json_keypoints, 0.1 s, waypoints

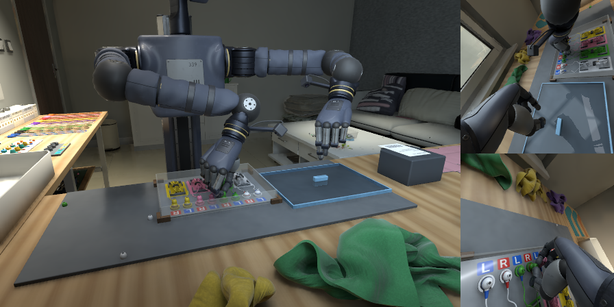R 524 5 26, -11 -13 -99, 72 -70 1, 0, tips 18 34 107, 19 55 108, 7 44 65, -10 42 58, -22 41 53. L 528 277 105, 0 -1 -100, -64 77 0, 7, tips 15 -31 125, 16 -63 126, 6 -43 74, -10 -40 66, -21 -39 59. Base. Camera 1110 -147 324, -91 28 -30, 29 96 -2
{"right": {"points": [537.3, 20.1, 144.1, 516.4, 12.1, 25.8, 530.9, -2.1, 26.0], "thumb": [18.1, 34.2, 106.8], "index": [18.7, 54.8, 108.2], "middle": [6.7, 44.1, 65.4], "ring": [-10.2, 42.0, 58.1], "little": [-21.7, 40.8, 52.7]}, "left": {"points": [528.8, 277.6, 224.7, 519.7, 287.3, 104.7, 537.1, 266.6, 104.7], "thumb": [15.0, -31.1, 124.6], "index": [15.7, -63.1, 125.6], "middle": [6.2, -43.3, 74.0], "ring": [-9.8, -40.4, 66.0], "little": [-21.4, -39.0, 59.3]}, "base": [0.0, 0.0, 0.000]}

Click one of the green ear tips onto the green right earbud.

{"right": {"points": [532.8, 13.8, 144.9, 517.4, 12.4, 25.4, 531.7, -1.6, 25.4], "thumb": [18.5, 37.1, 105.8], "index": [19.1, 52.6, 107.1], "middle": [6.7, 43.7, 67.6], "ring": [-10.3, 41.9, 58.0], "little": [-21.5, 40.1, 53.8]}, "left": {"points": [528.8, 276.9, 224.9, 519.4, 287.1, 104.9, 537.4, 265.7, 104.9], "thumb": [14.4, -30.6, 124.6], "index": [15.6, -62.3, 125.6], "middle": [6.6, -42.8, 73.3], "ring": [-9.8, -40.5, 66.2], "little": [-20.8, -39.0, 58.6]}, "base": [0.0, 0.0, -0.001]}
